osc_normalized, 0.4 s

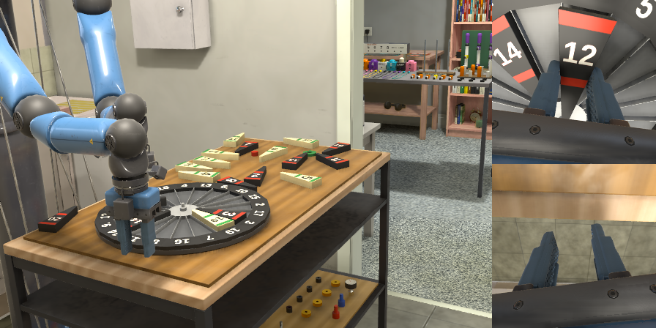R 669 -335 74, 0 0 -100, 98 21 0, 40. L 477 -104 71, 1 0 -100, -58 81 0, 32. Base. Camera 1437 -1160 569, -50 82 -29, 86 51 -5

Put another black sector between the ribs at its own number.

[0.000, 0.000, 0.000, 0.000, 0.000, 0.000, 0.16, -0.003, 0.003, -0.038, 0.007, 0.002, 0.008, 0.46, 0.000, 0.000, 0.000]
